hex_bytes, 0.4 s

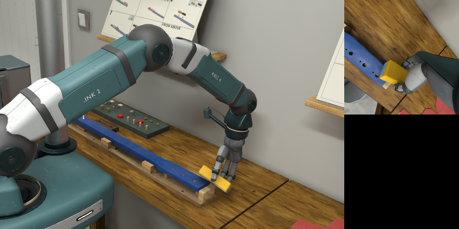R 159 617 990, -45 75 -49, 49 67 57, 44, tips 10 19 124, 20 75 125, 4 80 125. Base. Camera 1547, 2 39 92, 100 -5 0

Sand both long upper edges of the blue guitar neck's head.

7657F780F80D82982EB248008008008008008008008008007FE800803
